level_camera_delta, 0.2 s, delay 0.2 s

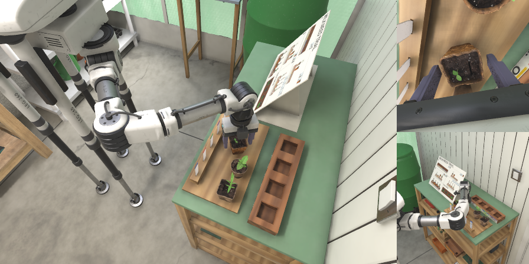R 105 743 461, 1 100 -7, 99 0 15, 78. Base. Camera 802, -4 82 57, 100 5 0

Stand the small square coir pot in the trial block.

R500500500500500500468 B500500500
